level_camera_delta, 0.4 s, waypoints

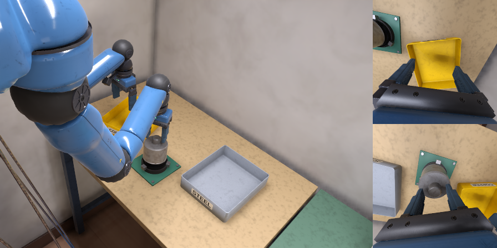R -30 792 893, 1 100 4, -95 -1 31, 53. L -172 778 1073, 0 100 0, -71 0 70, 94. Base. Camera 1810, 6 63 77, 99 -10 0

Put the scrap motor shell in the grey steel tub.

R500515499500500500500 L500500500 B500500500
